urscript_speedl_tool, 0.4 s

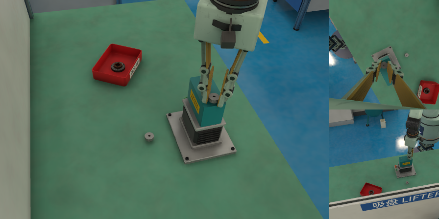R 137 532 556, 0 100 0, -95 0 32, 24. Base. Camera 732, 3 73 68, 100 -3 0

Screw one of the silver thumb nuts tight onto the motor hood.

speedl(in_tool([0.000, 0.000, 0.000, 0.01, 0.00, 1.52]), a=5)
rq_move(254)
set_base([0.000, 0.000, 0.000])
